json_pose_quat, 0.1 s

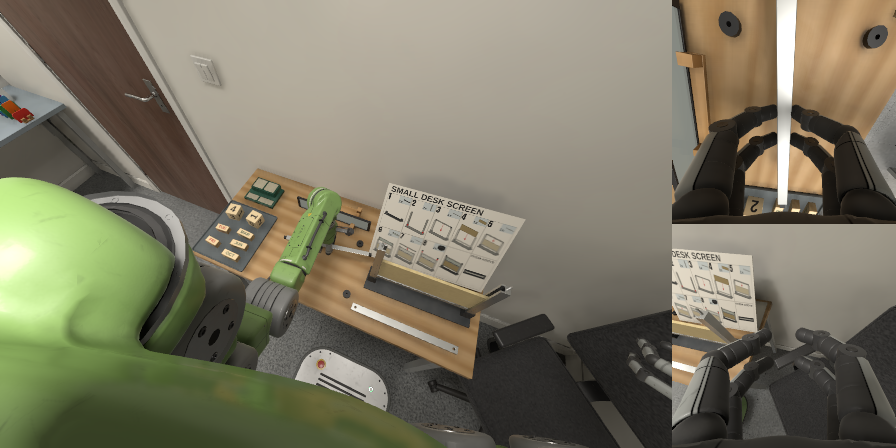R 387 -519 1102, 74 20 -64, 26 -97 -1, 25, tips 19 -21 146, 18 21 146, -18 20 147, -18 -21 146. L 469 225 846, 0 1 -100, -98 -18 0, 10, tips 18 13 145, 18 -13 145, -18 -13 145, -18 13 145. Base. Camera 95 26 1659, 49 21 -85, 40 -92 0
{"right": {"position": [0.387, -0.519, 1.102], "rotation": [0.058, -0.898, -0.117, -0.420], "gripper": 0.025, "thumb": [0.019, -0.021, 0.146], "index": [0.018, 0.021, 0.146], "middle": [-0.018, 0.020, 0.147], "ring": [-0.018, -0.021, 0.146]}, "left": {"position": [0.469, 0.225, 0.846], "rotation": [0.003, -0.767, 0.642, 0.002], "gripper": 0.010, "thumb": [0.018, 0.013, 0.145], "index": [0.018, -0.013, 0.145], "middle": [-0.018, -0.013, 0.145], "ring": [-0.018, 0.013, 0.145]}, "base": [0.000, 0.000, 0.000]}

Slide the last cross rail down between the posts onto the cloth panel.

{"right": {"gripper": 0.026, "thumb": [0.019, -0.020, 0.146], "index": [0.018, 0.020, 0.147], "ring": [-0.018, -0.020, 0.146]}, "left": {"position": [0.491, 0.185, 0.876], "rotation": [0.000, -0.762, 0.647, 0.000], "gripper": 0.000, "thumb": [0.018, -0.009, 0.133], "index": [0.018, 0.018, 0.127], "middle": [-0.018, 0.020, 0.127], "ring": [-0.018, -0.018, 0.127]}}
